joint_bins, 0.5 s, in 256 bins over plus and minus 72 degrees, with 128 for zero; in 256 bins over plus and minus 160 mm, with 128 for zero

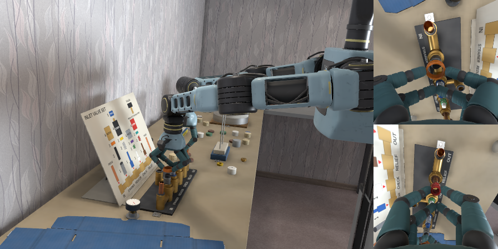R joints 72 29 -81 75 -105 86 35, 549 -149 935, 0 0 -100, -98 -18 0, 14, tips 19 -15 131, 19 15 131, -19 8 128, -19 -6 128. L joints 81 5 -102 56 -90 74 41, 550 23 901, 0 0 -100, 98 -18 0, 26, tips 19 21 109, 19 -22 109, -19 -7 108, -19 7 108. Torso joints 768. Base. Camera 281 1087 1348, 20 -95 -25, -97 -22 7

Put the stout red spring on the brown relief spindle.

128 128 128 127 128 128 128 0 128 127 128 128 130 129 128 131 129 128 126 128 128 128 128 128 128 128 128 26 128 128 128 128 128 128 128 128 128 128 128 128 128 128 128 128
